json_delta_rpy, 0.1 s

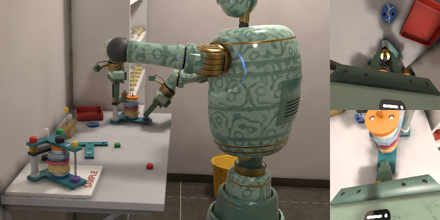R 442 130 893, 51 36 -78, 58 -81 0, 0. L 539 220 964, 0 0 -100, 84 -55 0, 23. Base. Camera -849 1653 1486, 59 -76 -28, -78 -62 3

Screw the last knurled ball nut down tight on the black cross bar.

{"left": {"position": {"x": -0.1, "y": -0.2, "z": -0.9}, "rotation": {"roll": 0.0, "pitch": 0.0, "yaw": -12.5}, "grip": 0.00}}
